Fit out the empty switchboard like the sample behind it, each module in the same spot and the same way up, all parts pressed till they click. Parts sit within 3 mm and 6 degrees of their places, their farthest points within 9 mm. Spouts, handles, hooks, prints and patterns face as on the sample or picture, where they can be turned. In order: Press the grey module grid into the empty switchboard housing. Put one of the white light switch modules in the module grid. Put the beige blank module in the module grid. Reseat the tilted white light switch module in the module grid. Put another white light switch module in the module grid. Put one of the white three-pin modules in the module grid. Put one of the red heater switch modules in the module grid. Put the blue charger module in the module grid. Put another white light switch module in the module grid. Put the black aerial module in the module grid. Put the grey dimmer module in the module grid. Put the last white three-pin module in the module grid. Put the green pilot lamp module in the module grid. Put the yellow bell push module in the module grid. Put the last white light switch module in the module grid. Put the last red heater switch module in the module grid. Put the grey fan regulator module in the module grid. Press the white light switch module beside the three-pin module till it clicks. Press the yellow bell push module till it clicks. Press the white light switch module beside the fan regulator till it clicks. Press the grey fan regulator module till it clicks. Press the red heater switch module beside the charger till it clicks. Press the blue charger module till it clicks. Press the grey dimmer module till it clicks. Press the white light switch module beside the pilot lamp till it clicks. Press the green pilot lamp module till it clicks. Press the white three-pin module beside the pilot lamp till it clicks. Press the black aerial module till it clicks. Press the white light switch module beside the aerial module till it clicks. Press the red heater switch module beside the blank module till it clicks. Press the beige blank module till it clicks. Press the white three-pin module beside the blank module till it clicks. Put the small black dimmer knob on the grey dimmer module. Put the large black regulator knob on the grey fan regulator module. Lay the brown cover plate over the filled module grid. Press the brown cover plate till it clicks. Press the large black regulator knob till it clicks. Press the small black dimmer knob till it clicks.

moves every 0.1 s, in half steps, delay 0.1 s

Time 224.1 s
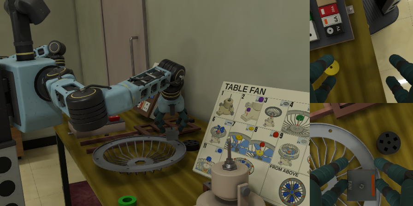C514 R508592551497589546600501506036t519474631i519526631m481529632r481472631e460554469 L387584665504597474401500485078t519547631i519453631m481453631r481547631e311551676

R454490663504486499500m500489497r500511497
R447490660502486498500m500488497
R441490658502486500500r500512497
R433492655502486500500m500488497
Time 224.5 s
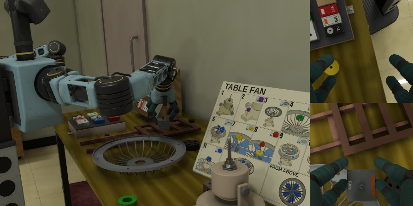C514 R501590577493589545599500514036t519474631i519526631m481528631r481472631e476548482 L387584665504597474401500485078t519547631i519453631m481453631r481547631e311550676

R427492654504486501500
R420494649504486499500m500487497r500513497
R412494646502486500500e560466629
R407494641502486500500m500486497r500514497e549468635
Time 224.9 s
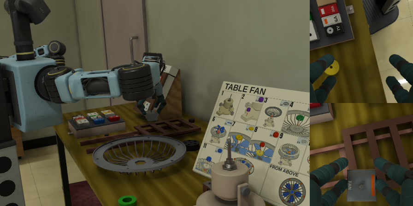C514 R488590602490589545598500522036t519474631i519526631m481528631r481472631e488543501 L387584665504597474401500485078t519547631i519453631m481453631r481547631e311551676

R401496636502486500500e536466642
R394496631502486498500m500486496
R389500627502486498500m500485496r500515497
R381502620504486501500
